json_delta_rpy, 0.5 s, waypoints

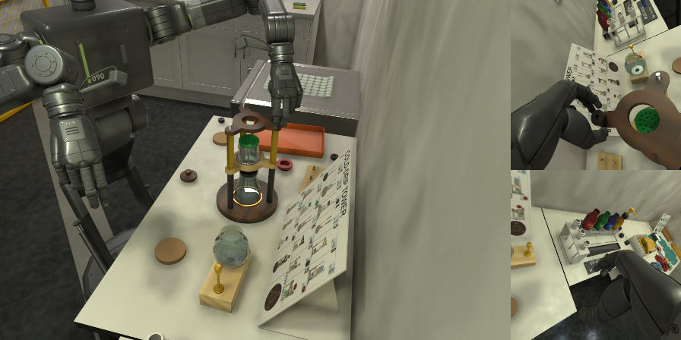R 479 -267 342, 0 0 -100, 94 -34 0, 69, tips 16 5 124, 21 90 125, 4 89 125, -10 40 66, -21 39 60. L 518 214 321, -1 1 -100, -80 60 1, 34, tips 15 -22 124, 24 -72 126, 6 -71 125, -10 -40 64, -21 -39 58. Base. Camera 1048 -465 803, -52 60 -61, 73 68 4

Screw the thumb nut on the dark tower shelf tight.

{"right": {"position": {"x": 0.6, "y": 0.1, "z": -0.2}, "thumb": {"thumb_x": -0.1, "thumb_y": 0.2, "thumb_z": 0.0}, "middle": {"middle_x": 0.1, "middle_y": -0.7, "middle_z": 0.8}, "ring": {"ring_x": -0.5, "ring_y": -0.3, "ring_z": -0.1}, "little": {"little_x": 0.2, "little_y": 0.0, "little_z": 0.1}}, "left": {"position": {"x": 0.4, "y": -0.7, "z": 0.4}, "rotation": {"roll": 0.1, "pitch": 0.1, "yaw": 52.3}, "thumb": {"thumb_x": 0.3, "thumb_y": -0.1, "thumb_z": 0.0}, "index": {"index_x": -0.1, "index_y": 0.2, "index_z": 0.0}, "middle": {"middle_x": 0.0, "middle_y": -0.1, "middle_z": 0.0}, "ring": {"ring_x": 0.0, "ring_y": -1.1, "ring_z": 1.3}, "little": {"little_x": 0.2, "little_y": -0.1, "little_z": 1.1}}, "base": {"forward": 0.0, "left": -0.1, "turn_left": 0.0}}
